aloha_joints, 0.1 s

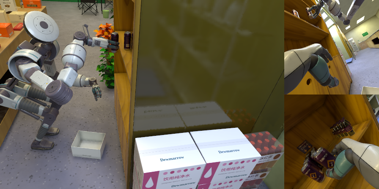R joints 134 51 -59 132 -140 86 -34, 748 -96 1140, 68 67 -28, 70 -72 -1, 51, tips 21 22 153, 30 93 155, 6 94 154. L joints 28 26 -3 108 112 -57 -80, 567 116 482, 23 -76 -61, -34 52 -78, 77, tips 21 -9 154, 30 -107 155, 5 -107 155. Torso joints 171. Base. Camera 804 -1531 1657, 11 82 -56, 99 -8 7
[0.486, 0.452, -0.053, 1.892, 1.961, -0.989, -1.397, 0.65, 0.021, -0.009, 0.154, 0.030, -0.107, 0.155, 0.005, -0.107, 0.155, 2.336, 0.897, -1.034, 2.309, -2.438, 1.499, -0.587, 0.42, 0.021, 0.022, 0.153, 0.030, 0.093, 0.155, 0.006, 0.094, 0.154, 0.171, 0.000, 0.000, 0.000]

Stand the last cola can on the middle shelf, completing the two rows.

[0.460, 0.429, -0.058, 1.888, 1.957, -0.959, -1.374, 0.65, 0.021, -0.009, 0.154, 0.030, -0.107, 0.155, 0.005, -0.107, 0.155, 2.322, 0.863, -1.051, 2.255, -2.490, 1.485, -0.591, 0.30, 0.025, 0.053, 0.146, 0.030, 0.073, 0.150, 0.006, 0.082, 0.151, 0.171, 0.000, 0.000, 0.000]
